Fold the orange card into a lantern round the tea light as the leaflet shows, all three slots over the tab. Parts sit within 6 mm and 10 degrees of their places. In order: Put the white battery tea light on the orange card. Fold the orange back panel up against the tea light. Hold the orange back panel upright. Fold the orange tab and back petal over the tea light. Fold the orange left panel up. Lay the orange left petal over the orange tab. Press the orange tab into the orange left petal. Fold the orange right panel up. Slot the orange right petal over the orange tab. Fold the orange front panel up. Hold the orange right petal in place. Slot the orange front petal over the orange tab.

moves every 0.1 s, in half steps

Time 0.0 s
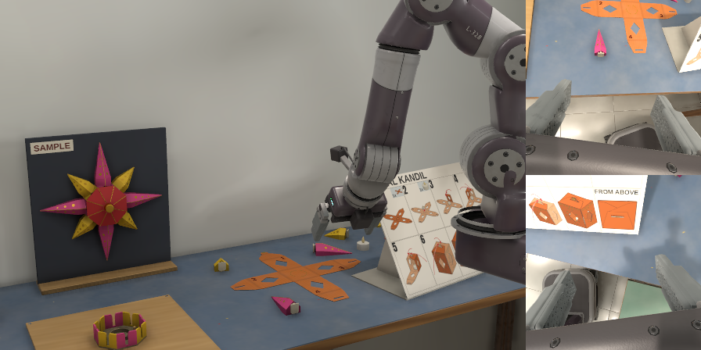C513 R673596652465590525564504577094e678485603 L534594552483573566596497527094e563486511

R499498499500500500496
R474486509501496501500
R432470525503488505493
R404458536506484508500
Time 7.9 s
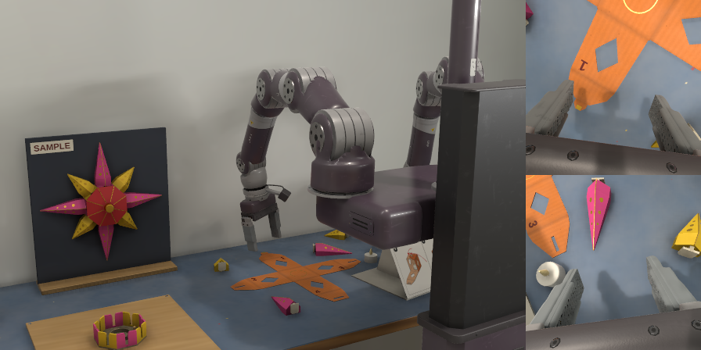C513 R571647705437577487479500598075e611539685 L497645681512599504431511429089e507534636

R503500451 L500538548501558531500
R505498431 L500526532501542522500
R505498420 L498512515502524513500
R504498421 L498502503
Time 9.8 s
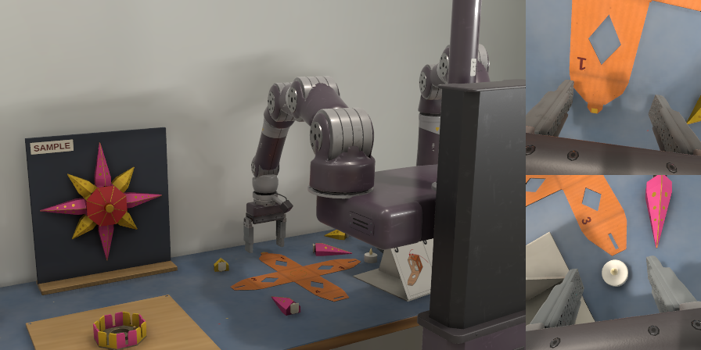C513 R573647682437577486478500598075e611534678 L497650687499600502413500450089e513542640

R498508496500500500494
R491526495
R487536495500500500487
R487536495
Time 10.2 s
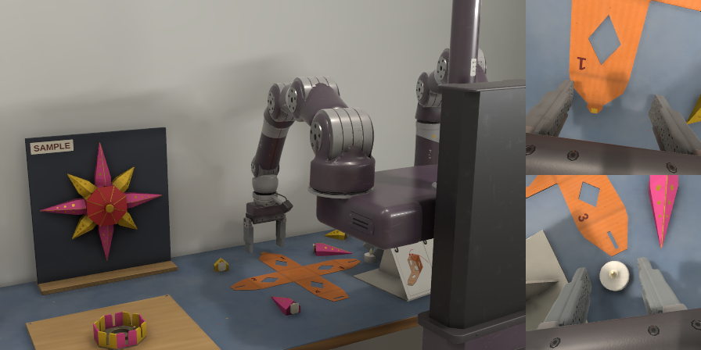C513 R571653681437577486478500598056e610539679 L497650687498600502413500450089e513542640

R491524495
hold
R499500497
hold
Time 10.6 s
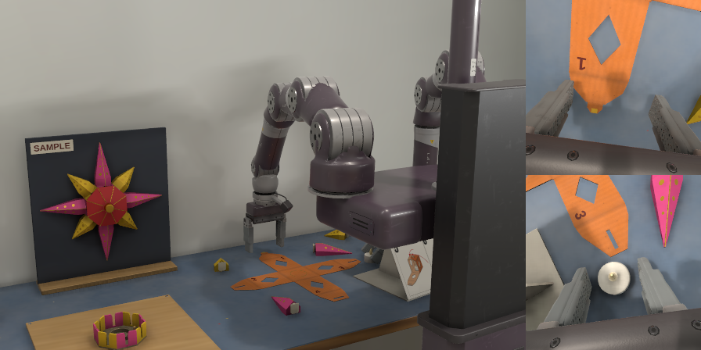C513 R570656681437577486478500598056e609542679 L497650687498600502413500450089e513542640

R501498498500500500476
hold
hold
R499498497
R499496497500500500496
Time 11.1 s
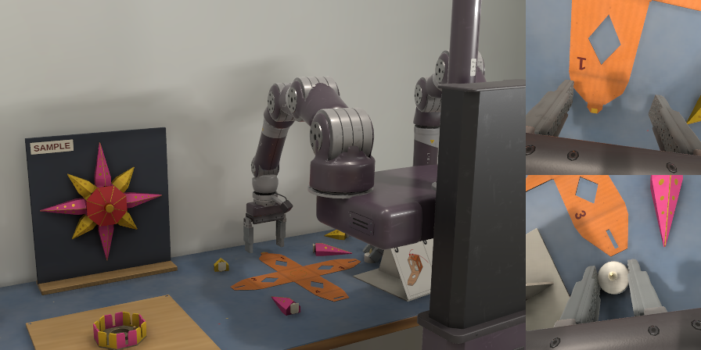C513 R570655681437577486478500598035e609542679 L497650687499600502413500450089e513542640

R499480497
R499464497
R499472497
hold
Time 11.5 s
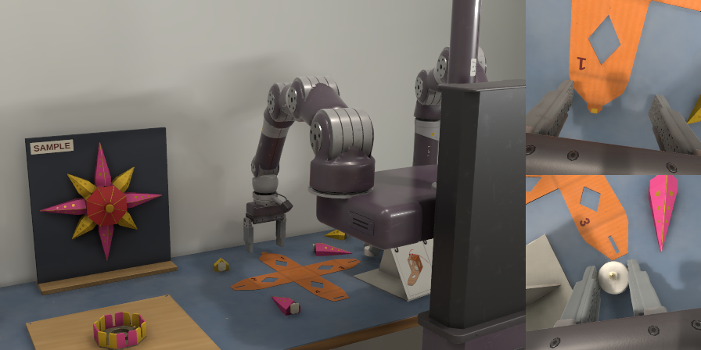C513 R570651681437577486479500598035e609538678 L497650687499600502413500450089e513542640

hold
hold
R463464481500496500500
R424434463500492500500
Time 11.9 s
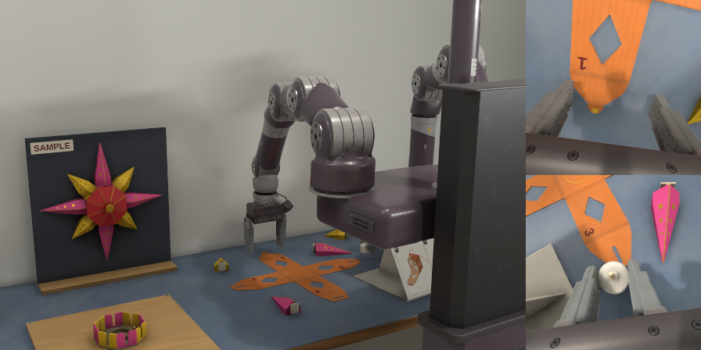C513 R565646679438577485477500597035e606535677 L497650687498600502413500450089e513542640

R397450450500488500500
R382482444499486502500
R378500444501484503500
R381506446501484503500
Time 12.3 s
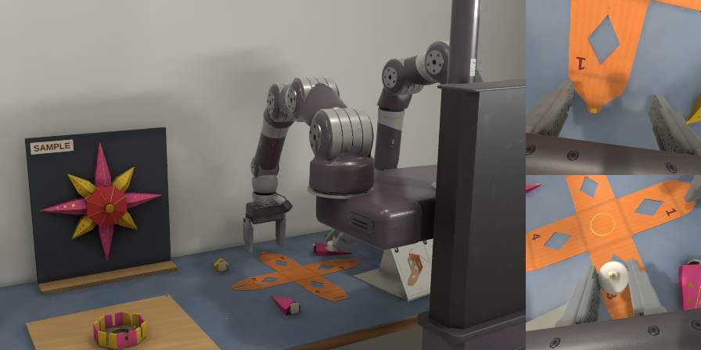C513 R540643667440577478466500594035e586530668 L496650687499600502413500450089e513542640

R391512449501488503500
R407518453499490502500
R427524463499492502500
R444526473
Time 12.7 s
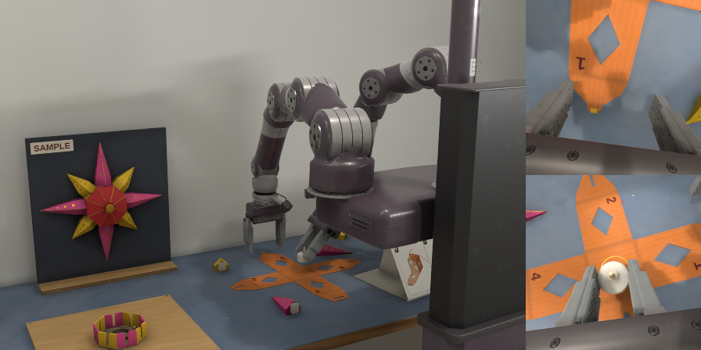C513 R522648658442577474459501591035e571536661 L496650687499600502413500450089e513542640

R463520484501498503500
R480510491
R493504496
R499500497
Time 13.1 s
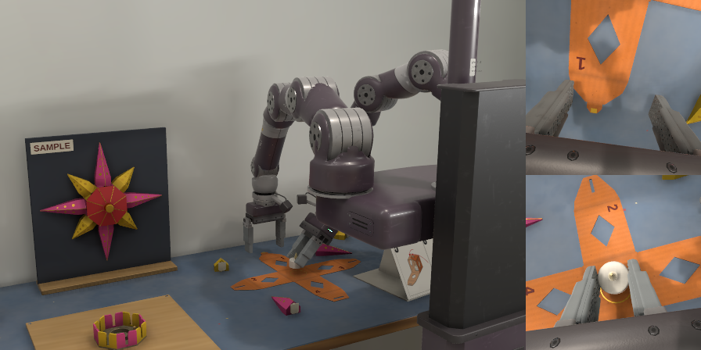C513 R518650657441576474459500591035e568539659 L497650687499600502413500450089e513542640

hold
hold
R507512500
R513526501
R512524500
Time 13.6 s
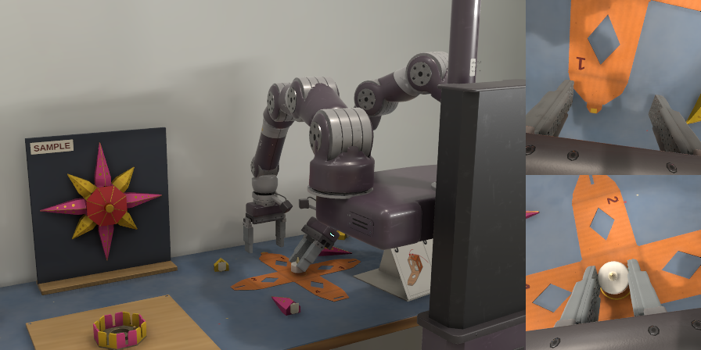C513 R519654657441576473459500591035e568542659 L496650687499600502413500450089e513542640

R505516499
hold
R501500498501500498522
hold
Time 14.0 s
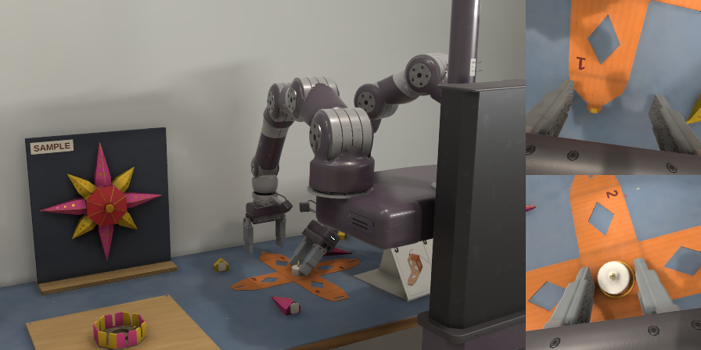C513 R520655657442577474459500591057e568544659 L496650687499600502413500450089e513542640

R501498498500500500500
hold
R503496499
R506480501
R511462504 L503498499
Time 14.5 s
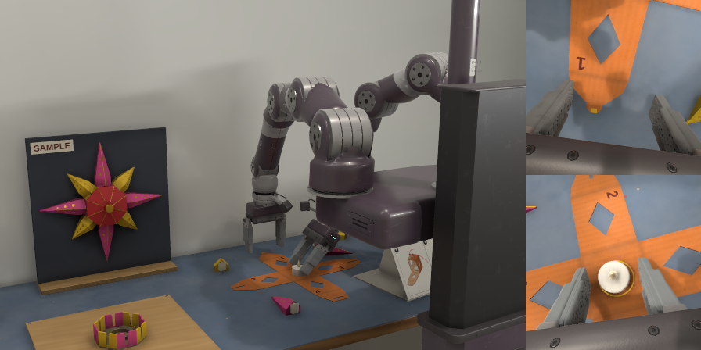C513 R520654657442577474459500591057e569542660 L496650687499600502413500450089e513542640

R514452504 L512498500
R519456506499498502494 L520500502
R549484523497492505500 L523500504
R577512542495488509500 L522500506
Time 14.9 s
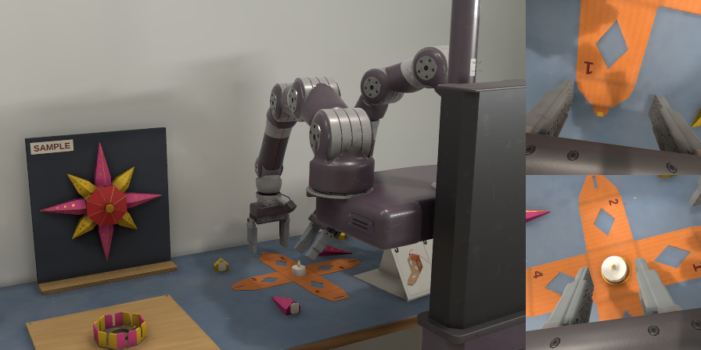C513 R526646660441575472457500590051e574536663 L500650687499600502413500450089e515542641

R578528545492488509500 L516500504
R561532535493490508500
R531534513
R507530500
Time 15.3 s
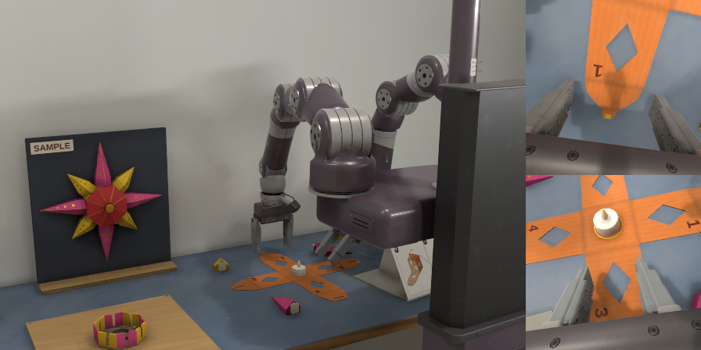C513 R539653668439570464451501587051e583545673 L502651689498600502413500450089e516542641

R498522496
R498514496
R501506498
R501506498
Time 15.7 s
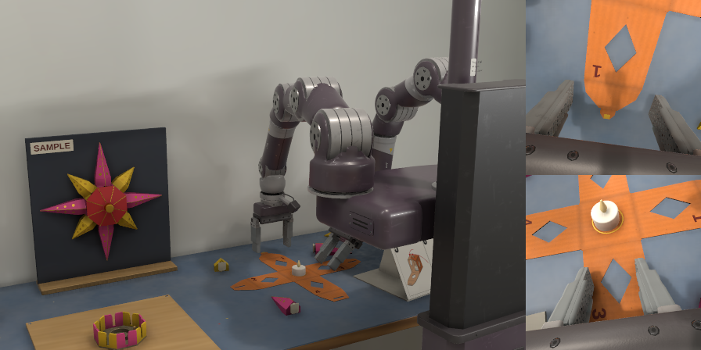C513 R538656667439570464451501587050e583548673 L502651688499600502413500450089e516543641

hold
R501506498501500498500
hold
hold
hold
L500498500
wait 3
L502520501502500501497
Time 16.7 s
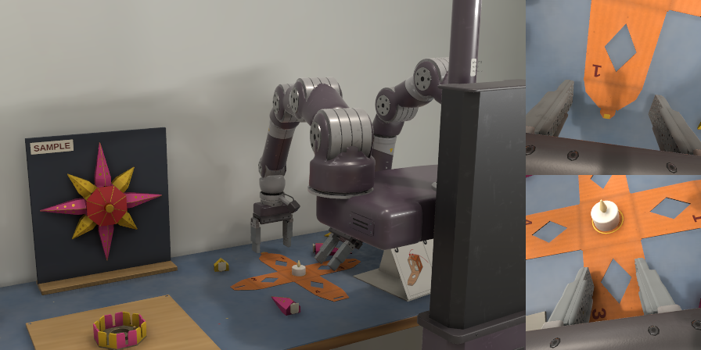C513 R538656667438570464451501587050e583548673 L501651689498600502413500450089e516543641

L501540503
L499536502
L500522500
hold
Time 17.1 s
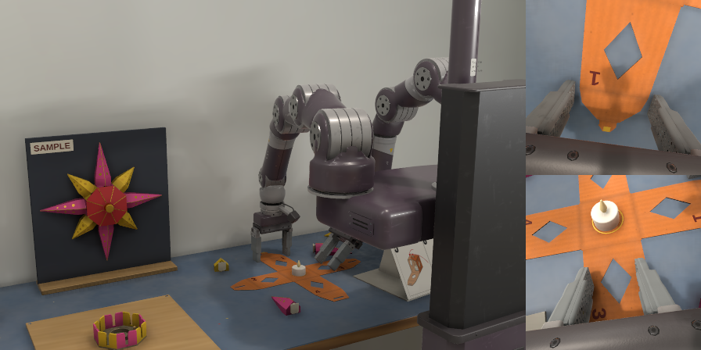C513 R538656667438570464451501587050e583548673 L501658689498600503413500450086e516550642

L501502498
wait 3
L501502498500500500493
hold
hold
